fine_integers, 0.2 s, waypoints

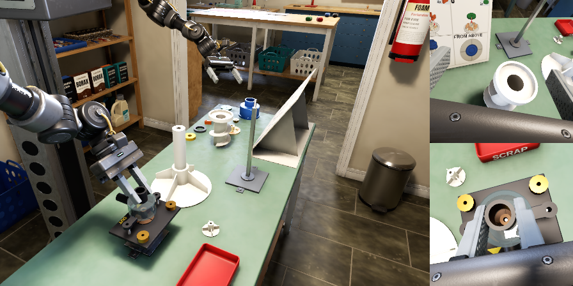R 411 -385 896, 59 -21 -78, -34 -94 0, 29. L 550 246 985, 53 -74 -41, -76 -63 17, 110. Base. Camera 649 -891 1356, -11 86 -51, 99 14 2
41083,-38549,89556,28166,-4870,9997,2933,54972,24619,98466,20770,-8401,12144,11000,0,0,0

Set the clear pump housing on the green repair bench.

36000,-42180,93028,28161,-4862,10027,2521,54921,24684,98430,20770,-8402,12149,11000,5,0,-4
